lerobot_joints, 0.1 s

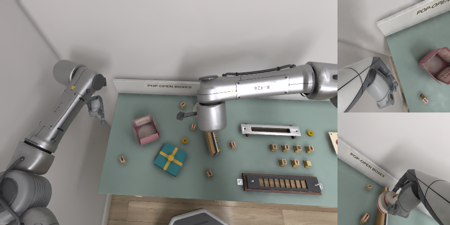R joints 101 45 -89 103 -119 88 -78, 634 -96 150, 10 -10 -99, 92 -37 13, 21, tips 14 25 134, 16 76 135, 7 47 74, -11 45 66. L joints 79 51 -69 72 95 -97 37, 683 299 115, -71 -1 -71, -71 -1 71, 0, tips 22 -47 87, 19 -52 134, 7 -47 80, -11 -44 72. Torso joints 681. Base. Camera 323 110 784, 45 -10 -89, -24 -97 -1
{"right_j1.pos": 100.9, "right_j2.pos": 45.5, "right_j3.pos": -89.2, "right_j4.pos": 103.2, "right_j5.pos": -118.7, "right_j6.pos": 87.9, "right_j7.pos": -77.6, "right_grip.pos": 20, "right_thumb_x.pos": 14.3, "right_thumb_y.pos": 24.7, "right_thumb_z.pos": 133.9, "right_index_x.pos": 15.9, "right_index_y.pos": 76.1, "right_index_z.pos": 135.2, "right_middle_x.pos": 6.8, "right_middle_y.pos": 46.9, "right_middle_z.pos": 73.6, "right_ring_x.pos": -10.7, "right_ring_y.pos": 44.5, "right_ring_z.pos": 66.0, "left_j1.pos": 78.8, "left_j2.pos": 51.2, "left_j3.pos": -68.8, "left_j4.pos": 71.6, "left_j5.pos": 95.1, "left_j6.pos": -97.1, "left_j7.pos": 37.1, "left_grip.pos": 0, "left_thumb_x.pos": 22.5, "left_thumb_y.pos": -47.4, "left_thumb_z.pos": 86.7, "left_index_x.pos": 18.5, "left_index_y.pos": -52.0, "left_index_z.pos": 134.3, "left_middle_x.pos": 6.7, "left_middle_y.pos": -47.2, "left_middle_z.pos": 80.4, "left_ring_x.pos": -11.1, "left_ring_y.pos": -43.9, "left_ring_z.pos": 71.7, "t1.pos": 680.7, "forward.pos": 0.0, "left.pos": 0.0, "turn_left.pos": 0.0}

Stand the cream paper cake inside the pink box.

{"right_j1.pos": 102.0, "right_j2.pos": 37.2, "right_j3.pos": -88.3, "right_j4.pos": 97.1, "right_j5.pos": -117.5, "right_j6.pos": 91.4, "right_j7.pos": -74.7, "right_grip.pos": 6, "right_thumb_x.pos": 14.3, "right_thumb_y.pos": 29.3, "right_thumb_z.pos": 133.1, "right_index_x.pos": 16.1, "right_index_y.pos": 72.6, "right_index_z.pos": 134.5, "right_middle_x.pos": 6.7, "right_middle_y.pos": 46.9, "right_middle_z.pos": 73.5, "right_ring_x.pos": -10.7, "right_ring_y.pos": 44.6, "right_ring_z.pos": 65.9, "left_j1.pos": 78.8, "left_j2.pos": 51.2, "left_j3.pos": -68.8, "left_j4.pos": 71.6, "left_j5.pos": 95.1, "left_j6.pos": -97.2, "left_j7.pos": 37.2, "left_grip.pos": 0, "left_thumb_x.pos": 22.5, "left_thumb_y.pos": -47.9, "left_thumb_z.pos": 87.0, "left_index_x.pos": 18.3, "left_index_y.pos": -52.0, "left_index_z.pos": 134.3, "left_middle_x.pos": 6.5, "left_middle_y.pos": -47.0, "left_middle_z.pos": 80.9, "left_ring_x.pos": -10.3, "left_ring_y.pos": -43.8, "left_ring_z.pos": 72.1, "t1.pos": 680.7, "forward.pos": -0.1, "left.pos": 0.0, "turn_left.pos": 0.0}
